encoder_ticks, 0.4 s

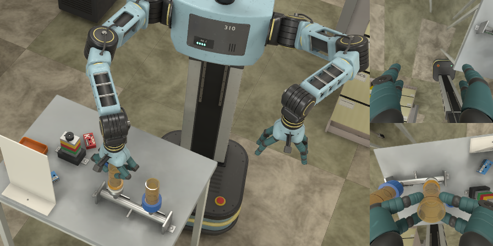R joints 100 25 -103 54 -77 88 -42, 613 -211 187, 0 0 -100, -34 -94 0, 22, tips 19 -19 109, 19 19 109, -19 18 108, -19 -19 109. L joints 127 42 -114 80 -64 97 -56, 522 254 324, 0 0 -100, 0 -100 0, 112, tips 19 66 131, 19 -66 131, -19 -66 131, -19 66 131. Torso joints 748. Base. Camera 1599 89 1720, -62 -7 -78, -19 98 7
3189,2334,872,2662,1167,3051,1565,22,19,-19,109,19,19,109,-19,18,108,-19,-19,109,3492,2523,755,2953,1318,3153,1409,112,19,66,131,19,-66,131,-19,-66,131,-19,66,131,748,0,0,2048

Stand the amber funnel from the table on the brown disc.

3180,2336,870,2667,1163,3041,1567,7,19,-16,107,19,15,106,-19,14,106,-19,-14,106,3492,2523,755,2953,1318,3153,1408,112,19,66,131,19,-66,131,-19,-66,131,-19,66,131,748,0,0,2048
